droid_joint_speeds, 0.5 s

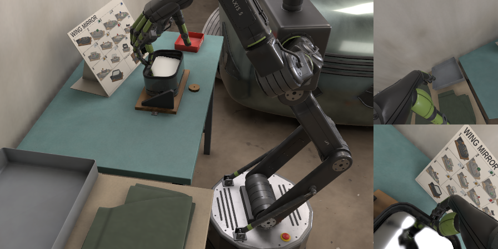R joints 93 52 -102 106 -118 74 -105, 508 -251 931, -18 1 -98, 94 -28 -18, 0, tips 15 41 124, 24 52 125, 6 53 125, -10 43 56, -22 42 51. L joints 126 54 -68 74 84 -110 19, 459 381 1353, 0 0 -100, -100 0 0, 96, tips 15 12 123, 21 -106 124, 4 -106 125, -13 -107 122, -28 -104 102. Torso joints 428. Base. Camera 480 1217 1791, -7 -77 -63, -100 9 1

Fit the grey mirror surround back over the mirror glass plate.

[-0.01, 0.01, -0.01, 0.03, -0.02, 0.00, 0.03, 1.00, 0.000, 0.000, 0.000, 0.000, 0.000, 0.000, 0.000, 0.000, 0.000, 0.000, 0.000, 0.000, 0.000, 0.000, 0.000, 0.00, 0.00, 0.00, 0.00, 0.00, 0.00, 0.00, 0.00, 0.000, 0.000, 0.000, 0.000, 0.000, 0.000, 0.000, 0.000, 0.000, 0.000, 0.000, 0.000, 0.000, 0.000, 0.000, 0.000, 0.000, 0.000, 0.000]
